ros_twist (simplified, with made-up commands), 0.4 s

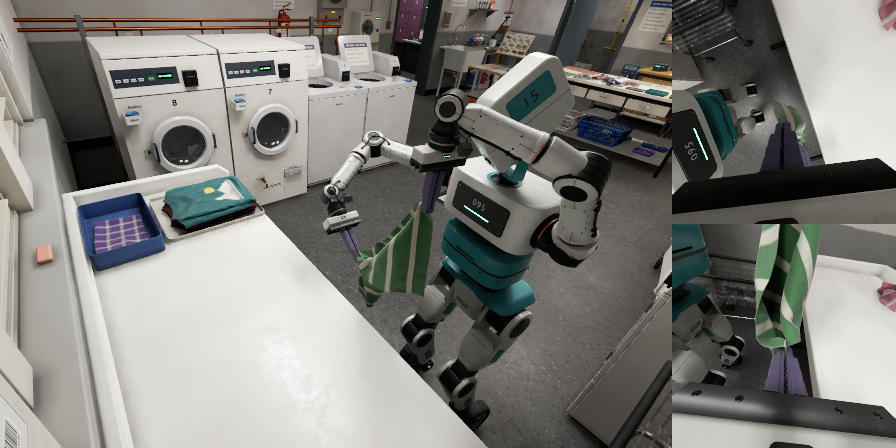R 437 -186 936, -6 82 -57, 100 8 2, 2. L 397 33 1265, -1 0 -100, 100 -7 -1, 3. Base. Camera 987 591 1731, -41 -71 -57, -88 46 6

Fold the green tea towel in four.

right_twist: {linear: {x: 0.016, y: -0.124, z: 0.126}, angular: {x: -0.53, y: -0.07, z: 0.02}}
right_gripper: {position: 0.000}
left_twist: {linear: {x: 0.001, y: 0.053, z: -0.060}, angular: {x: -0.03, y: -0.03, z: 0.09}}
left_gripper: {position: 0.002}
cmd_vel: {linear: {x: 0.000, y: 0.000}, angular: {z: 0.000}}
